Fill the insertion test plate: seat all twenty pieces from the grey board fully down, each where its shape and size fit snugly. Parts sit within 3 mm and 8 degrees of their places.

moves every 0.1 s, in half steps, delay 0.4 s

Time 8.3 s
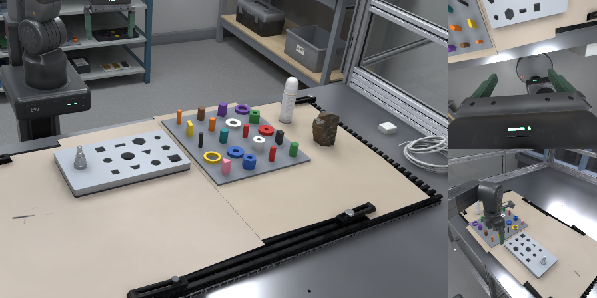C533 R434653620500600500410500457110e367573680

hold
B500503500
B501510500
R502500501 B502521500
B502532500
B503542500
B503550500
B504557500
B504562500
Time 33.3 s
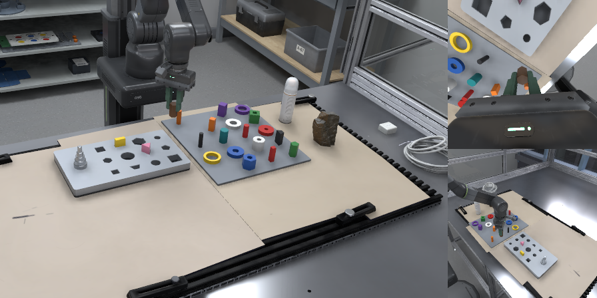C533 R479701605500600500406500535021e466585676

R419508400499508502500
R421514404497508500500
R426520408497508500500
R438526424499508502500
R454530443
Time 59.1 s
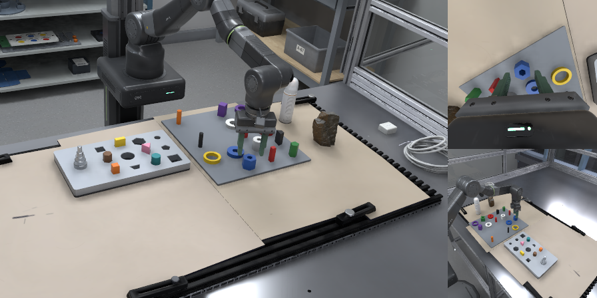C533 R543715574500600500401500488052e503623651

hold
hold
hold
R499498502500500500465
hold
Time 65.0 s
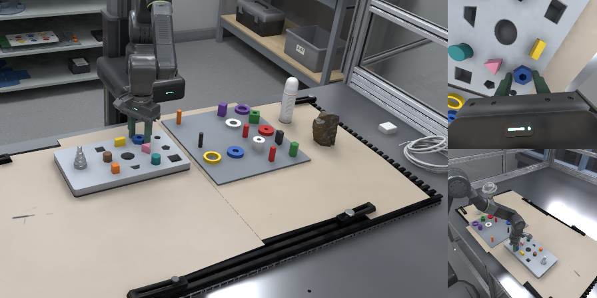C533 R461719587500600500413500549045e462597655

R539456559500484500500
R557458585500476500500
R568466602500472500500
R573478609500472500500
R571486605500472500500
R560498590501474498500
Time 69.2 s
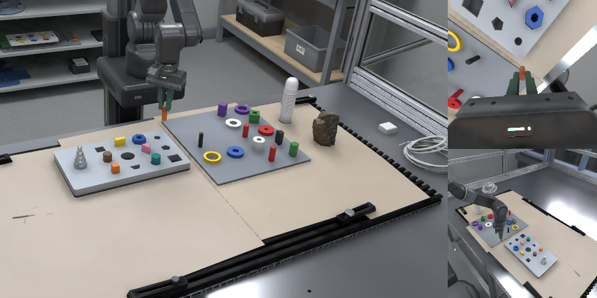C533 R473702605500600500406500533013e463585674

R490520487500504500500
R500514500
hold
R500498503
hold
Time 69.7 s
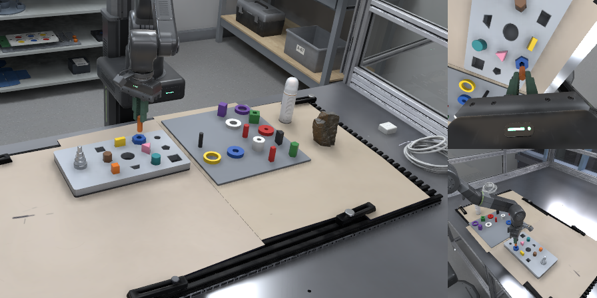C533 R460703587500600500412500547013e460591663

hold
hold
hold
R502498504
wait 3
R502504501497500500500
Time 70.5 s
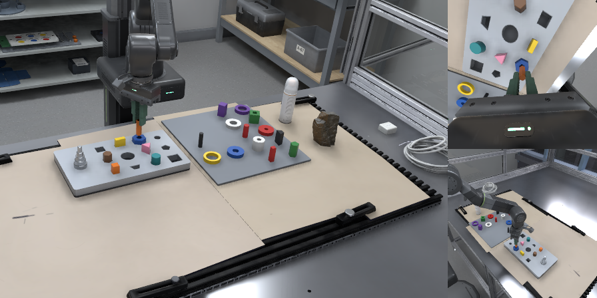C533 R460704587500600500412500548013e460591663

R502510501
R500510503
R499508502500502500500
R499506502
R500506500
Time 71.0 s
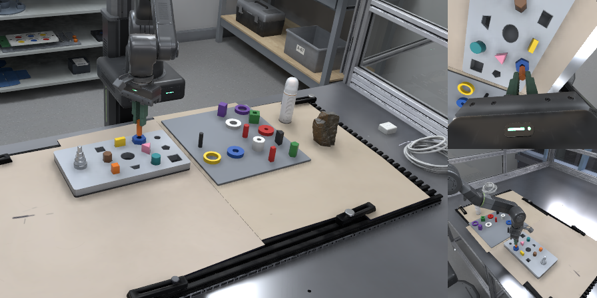C533 R461705588500600499412500548013e460592663

R502514501
R500522503
R500526503
R499526502
R500522503
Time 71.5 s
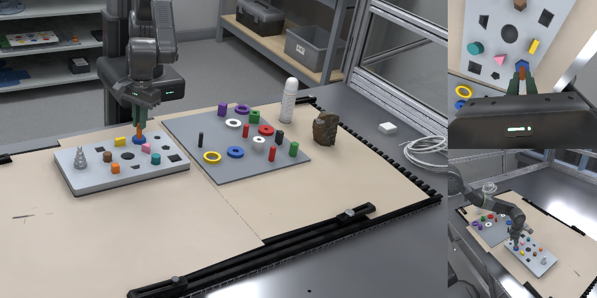C533 R461708587500600499413500549013e461593661

R500516503
R500508503
hold
hold
R500500503500500500510
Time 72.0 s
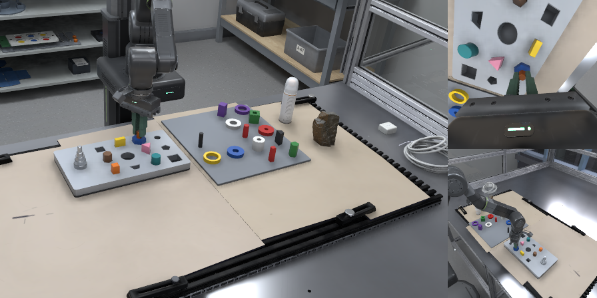C533 R461715587500600499413500549013e461595658

hold
hold
hold
hold
hold
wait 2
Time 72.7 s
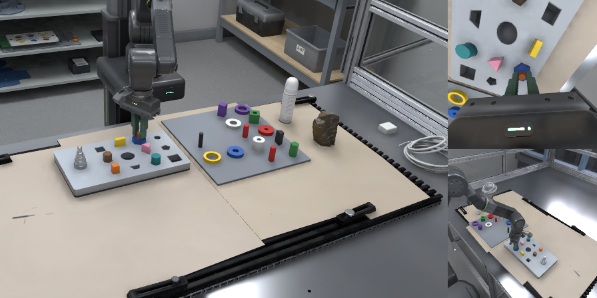C533 R461715588500600499413500549023e461595658

R500484500
R502472504499500502517
R517466520500498500500
R539470541
R565474563500496500500
R582480583500494500500
R592484593500494500500
R593488594500494500500
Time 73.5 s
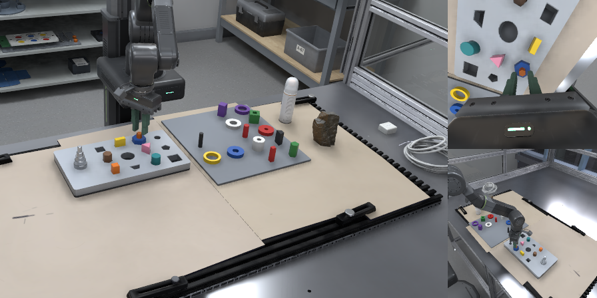C533 R463710590500600499412500548035e462592663

R593494594501494498500
R594498593501494498500
R593500594501494498500
R593500594501494498500
R592504593501496498500
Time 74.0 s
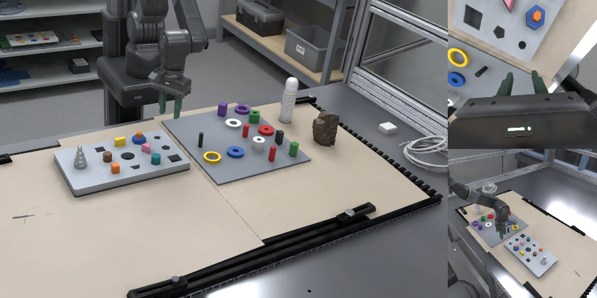C533 R486706612499600499410500543040e470584680

R588508588501496498500
R574514573501496498500
R559516558501496498500
R539516538
R520514522501498498500
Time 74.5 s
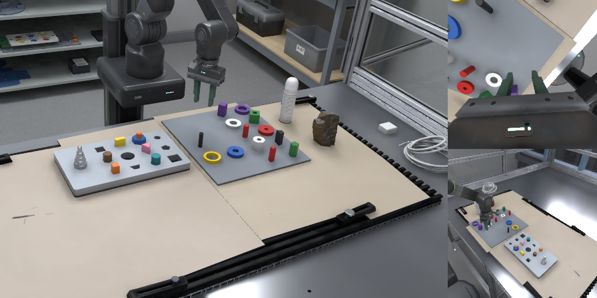C533 R511707637500600499408500539040e478582693

R506510508
R500504503
hold
hold
hold
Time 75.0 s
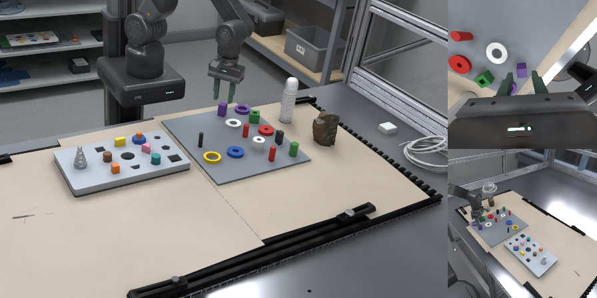C533 R522711648500600500407500537040e484583696

hold
R497498497
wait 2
R499500502
hold
R499502502
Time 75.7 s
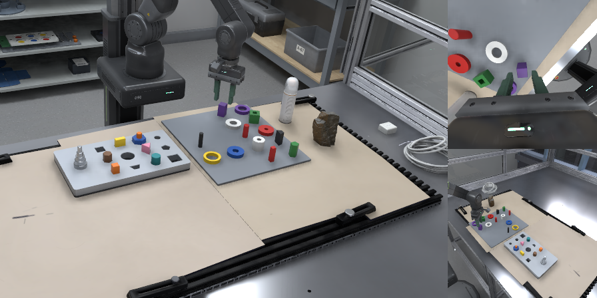C533 R522711647500600500407500537040e484583695

R499512502
R499526502499502502500
R499530502
R499526502500500500460
R497516500
R497508500
hold
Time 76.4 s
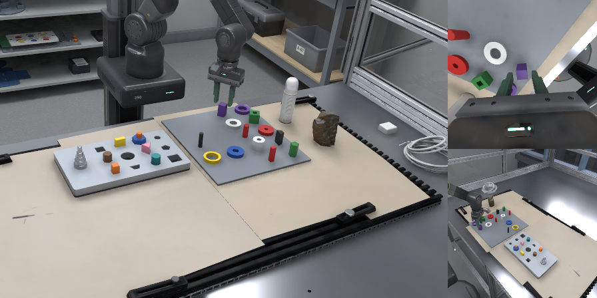C533 R522715648500600500407500537040e487585693

hold
hold
hold
hold
hold
